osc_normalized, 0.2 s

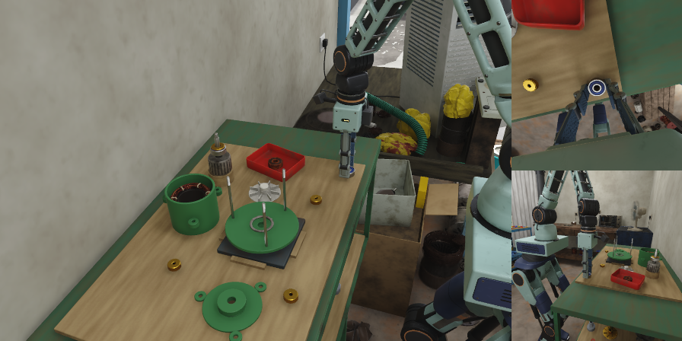R 378 -194 40, 0 0 -100, 0 -100 0, 38. Base. Camera 203 735 683, 35 -75 -57, -92 -37 -7

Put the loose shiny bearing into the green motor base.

[0.001, 0.007, 0.022, 0.000, 0.000, 0.000, 0.61, 0.000, 0.000, 0.000]
